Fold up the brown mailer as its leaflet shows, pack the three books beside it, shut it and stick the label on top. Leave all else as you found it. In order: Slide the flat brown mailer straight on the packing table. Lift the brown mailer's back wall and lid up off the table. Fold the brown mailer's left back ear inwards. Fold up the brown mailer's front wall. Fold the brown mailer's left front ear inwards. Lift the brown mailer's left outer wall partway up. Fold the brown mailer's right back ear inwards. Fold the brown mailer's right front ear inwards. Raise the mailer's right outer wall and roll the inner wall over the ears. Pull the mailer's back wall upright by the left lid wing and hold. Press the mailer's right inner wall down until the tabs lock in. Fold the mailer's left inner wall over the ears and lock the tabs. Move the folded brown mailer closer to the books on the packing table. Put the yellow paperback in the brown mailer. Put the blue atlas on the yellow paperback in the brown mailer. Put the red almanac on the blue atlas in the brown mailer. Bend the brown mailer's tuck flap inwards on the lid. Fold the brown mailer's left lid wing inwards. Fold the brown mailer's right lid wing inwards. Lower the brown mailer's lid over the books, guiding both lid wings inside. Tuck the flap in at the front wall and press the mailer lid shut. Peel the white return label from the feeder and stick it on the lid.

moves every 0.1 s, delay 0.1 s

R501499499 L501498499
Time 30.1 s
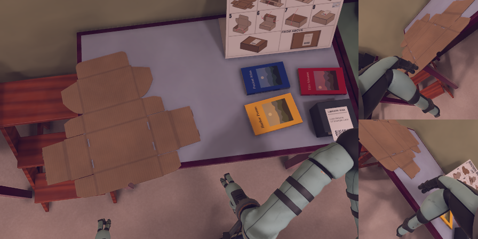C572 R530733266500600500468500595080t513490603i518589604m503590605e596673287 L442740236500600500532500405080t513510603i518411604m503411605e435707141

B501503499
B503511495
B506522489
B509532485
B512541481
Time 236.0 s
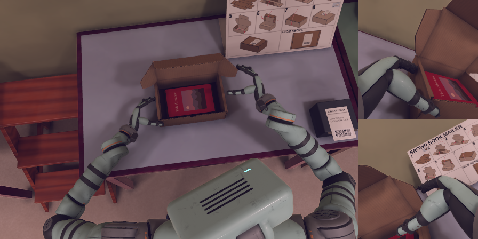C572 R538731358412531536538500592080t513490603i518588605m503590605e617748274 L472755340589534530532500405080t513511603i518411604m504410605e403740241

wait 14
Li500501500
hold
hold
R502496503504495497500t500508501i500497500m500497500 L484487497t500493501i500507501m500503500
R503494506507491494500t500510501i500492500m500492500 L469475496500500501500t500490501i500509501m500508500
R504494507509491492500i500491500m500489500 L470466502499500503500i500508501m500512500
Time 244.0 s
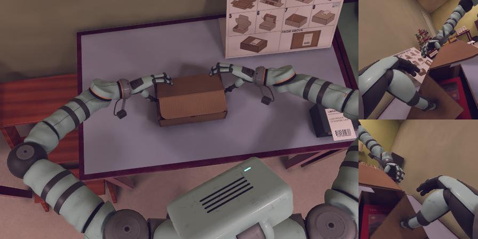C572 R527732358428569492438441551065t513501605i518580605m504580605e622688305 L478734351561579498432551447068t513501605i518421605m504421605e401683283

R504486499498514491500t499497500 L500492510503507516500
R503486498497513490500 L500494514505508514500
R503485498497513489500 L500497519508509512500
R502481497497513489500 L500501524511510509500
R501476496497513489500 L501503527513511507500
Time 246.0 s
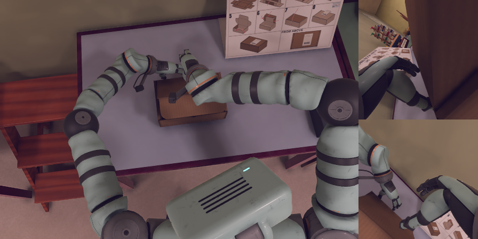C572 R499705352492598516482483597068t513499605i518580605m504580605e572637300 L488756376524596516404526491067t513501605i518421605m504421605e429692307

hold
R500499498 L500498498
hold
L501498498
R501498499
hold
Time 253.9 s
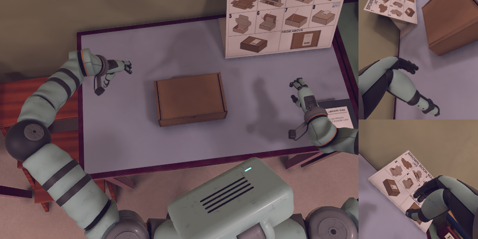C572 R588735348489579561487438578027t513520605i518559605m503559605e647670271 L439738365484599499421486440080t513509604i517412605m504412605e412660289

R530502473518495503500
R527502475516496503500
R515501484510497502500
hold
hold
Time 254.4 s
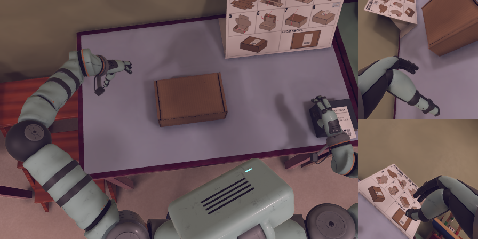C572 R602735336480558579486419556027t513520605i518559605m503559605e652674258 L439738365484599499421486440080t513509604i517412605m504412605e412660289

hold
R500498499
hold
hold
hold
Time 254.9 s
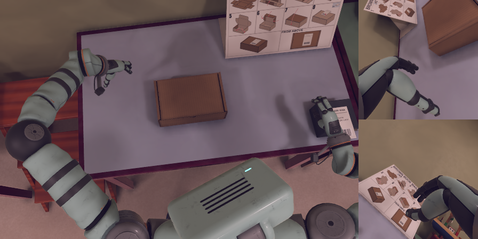C572 R602735336480558579486418556027t513520605i518559605m503559605e652674258 L439738365484599499421486440080t513509604i517412605m504412605e413660289

hold
B497497497
B487490488
L501497497 B474482476
B465475467
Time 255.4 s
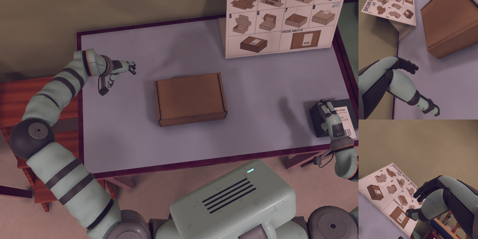C572 R607736331482558579487419557027t513520605i518559605m503559605e655674253 L445740365484599498420486442080t513509604i517412605m504412605e416660288

B462473465
B465475469
B475482477
B489492489
L494505506
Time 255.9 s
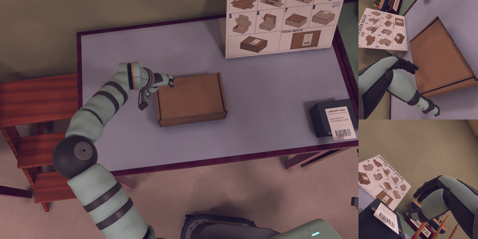C572 R634735301490557582494418557027t513520605i518559605m503559605e671674220 L476737352483599502414486451080t513509604i517412605m504412605e437660282

hold
hold
hold
hold
hold
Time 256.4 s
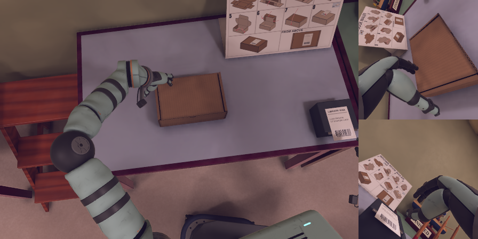C572 R632735303491558581494418557027t513520605i518559605m503559605e671674219 L474738354484599501414486451080t513509604i517412605m504412605e438660282

hold
hold
hold
R500516500
R500534502e501526528
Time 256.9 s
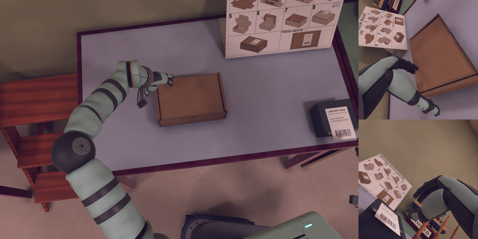C572 R632736303491558581494418557027t513520605i518559605m503559605e671674219 L474738354484599501414486451080t513509604i517412605m504412605e438660282

R499537507e501533524 Le501502502
R499530511500500500500e500530516
R498518513e498522514
R497508514
R497502514
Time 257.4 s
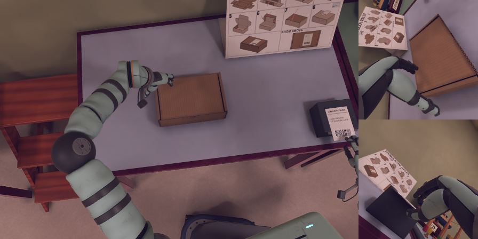C572 R631753309490557581493418557027t513520605i518559605m503559605e671688230 L475738354484599501414486451080t513509604i517412605m504412605e438660282

R498499512
R499498506
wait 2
R500498499
Rt500504500i500499501m500498501
Rt500506500i500497501m500496501
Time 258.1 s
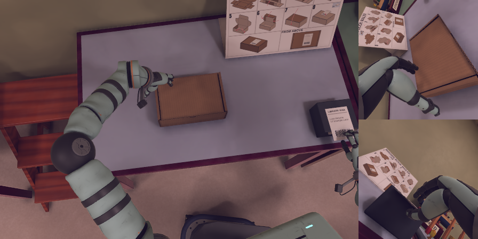C572 R631753313491558581493418557027t513520605i518559605m503559605e670689233 L474738354484599501414486451080t513509604i517412605m504412605e438660282

Rt500506500i500496500m500495500
Rt500505500i500494500m500494500
Rt500505500i500494500m500494500
Rt500505500i500495500m500494500
Rt500505500i500494500m500494500
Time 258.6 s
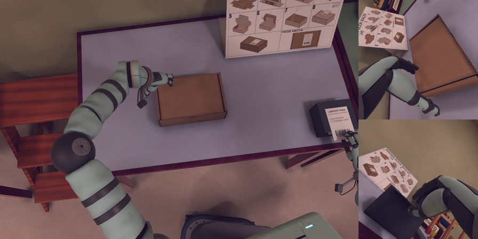C572 R631753313491558581493418557015t513526605i518554606m503553606e670689233 L474738354484599501414486451080t513509604i517412605m504412605e438660282

Rt500505500i500494500m500494500
Rt500505500i500494500m500494500
Rt500506499i500493499m500494499
Rt500506498i500496498m500497498
Rt501512495i499494497m500496497
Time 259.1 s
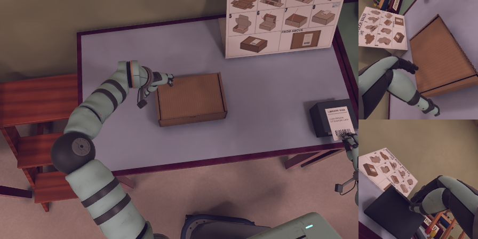C572 R631753313491558581493418557001t513532605i518546606m503546607e670689233 L474738354484599501414486451080t513509604i517412605m504412605e438660282

Rt502517493i499491496m501494496
Ri499491496
Rt501514494m501492496
hold
hold
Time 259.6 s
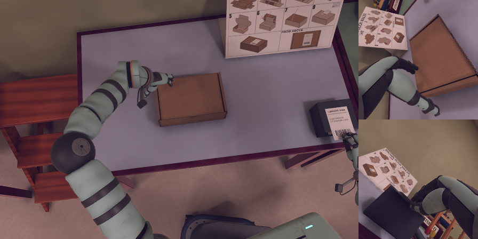C572 R631753313491557581493418557000t513535604i517545605m504546606e670689233 L474738354484599501414486451080t513509604i517412605m504412605e438660282

R500493500
R499486502
R499481504
R499477505
R499474505
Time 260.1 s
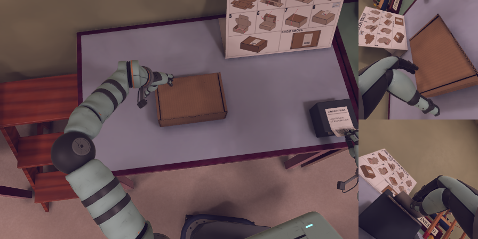C572 R631747315491558581493418557000t513536603i517544605m504545605e671686232 L474738354484599501414486451080t513509604i517412605m504412605e438660282

R499473505
R499470503
R499468501
R495469501
R488472503
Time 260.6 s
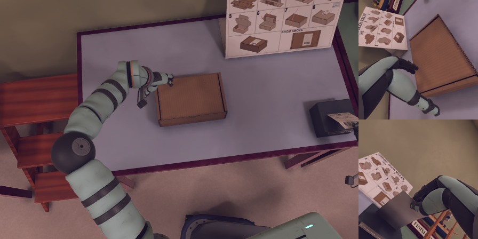C572 R630731317491558581493418557000t513536603i517544605m504544605e671678225 L474738354484599501414486451080t513509604i517412605m504412605e438660282

R473483511e496500519
R459493519501499500500e492509539
R453498522
R453499521
R452497519
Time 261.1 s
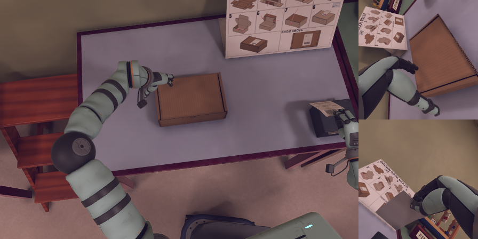C572 R614726325490557581493418557000t513536603i517544605m504544605e668679237 L474739354484599501414486451080t513509604i517412605m504412605e438660282

R452497517e477515546
R452498515t502511495e473513545
R450498514e470515542
R450498513e467517539
R450498512e465516536
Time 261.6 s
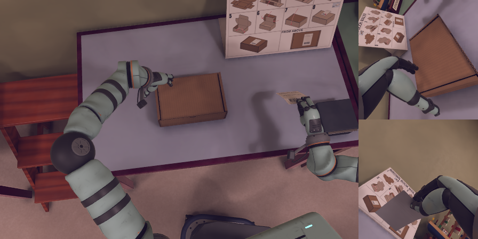C572 R584725336490557581493418557000t513536603i517544605m504544605e655688261 L474738354484599501414486451080t513509604i517412605m504412605e438660282

R450498510e463516533
R450498509e460515529
R450498509e458514526
R450497509e456512523
R450498509e455511520
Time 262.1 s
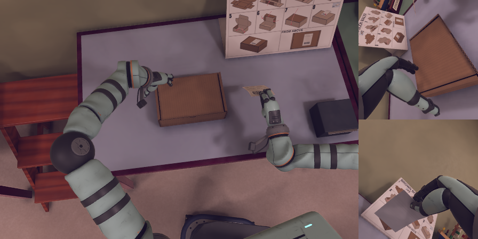C572 R555726342490557581493418557000t513536603i517544605m504544605e634696279 L474738354484599501414486451080t513509604i517412605m504412605e438660282

R450498509e454509516
R451498509e452507513
R451498509e451504510
R451498509e450503506
R451498510e449501503
